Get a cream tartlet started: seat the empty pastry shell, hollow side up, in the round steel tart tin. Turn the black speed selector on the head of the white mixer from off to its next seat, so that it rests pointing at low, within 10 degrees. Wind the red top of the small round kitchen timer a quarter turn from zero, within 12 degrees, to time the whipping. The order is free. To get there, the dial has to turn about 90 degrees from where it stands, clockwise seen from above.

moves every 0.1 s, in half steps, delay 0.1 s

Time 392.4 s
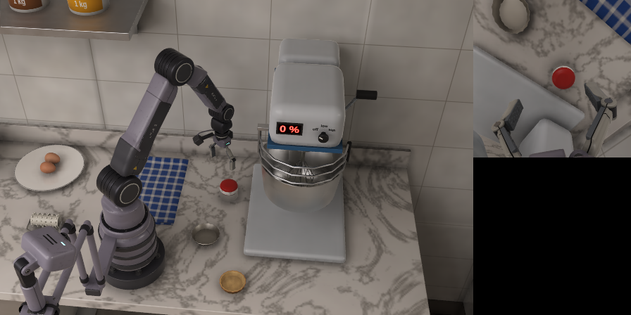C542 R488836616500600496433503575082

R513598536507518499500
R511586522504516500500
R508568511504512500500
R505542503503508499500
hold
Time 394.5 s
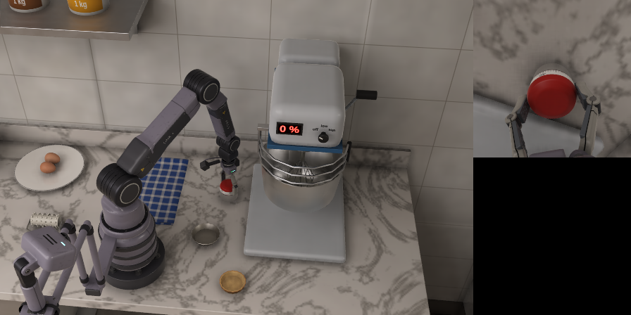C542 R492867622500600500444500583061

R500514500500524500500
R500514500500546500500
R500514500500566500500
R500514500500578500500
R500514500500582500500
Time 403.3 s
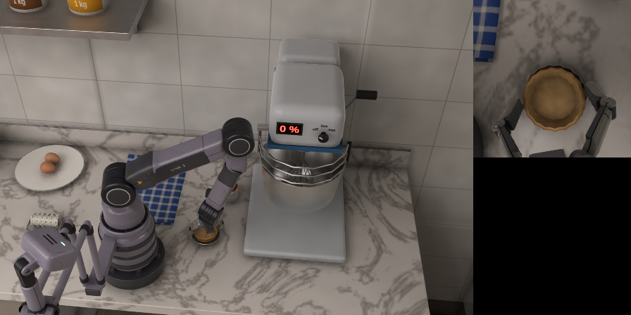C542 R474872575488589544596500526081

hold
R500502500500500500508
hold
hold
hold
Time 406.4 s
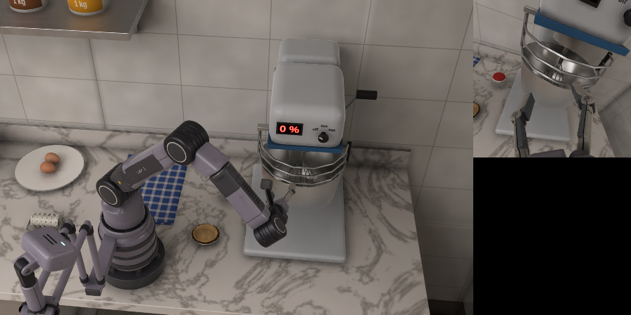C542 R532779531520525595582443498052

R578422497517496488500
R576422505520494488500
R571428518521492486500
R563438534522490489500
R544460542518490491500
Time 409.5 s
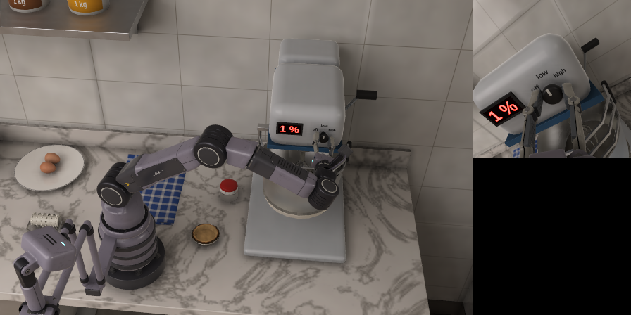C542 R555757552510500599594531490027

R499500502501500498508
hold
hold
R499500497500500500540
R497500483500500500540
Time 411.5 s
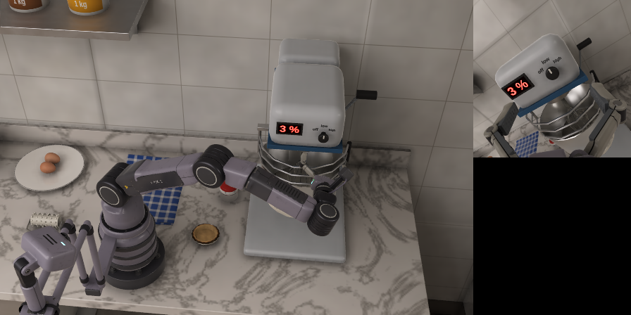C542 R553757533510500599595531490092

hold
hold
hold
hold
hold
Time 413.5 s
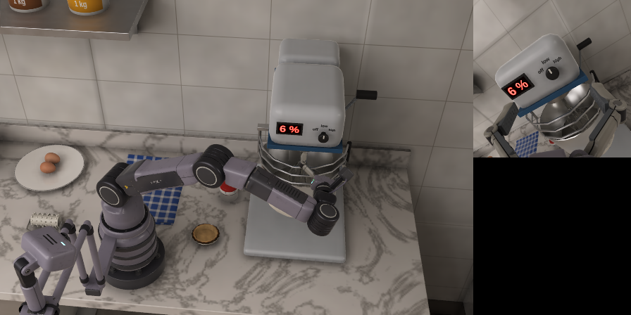C542 R553757533510500599595531490092

done
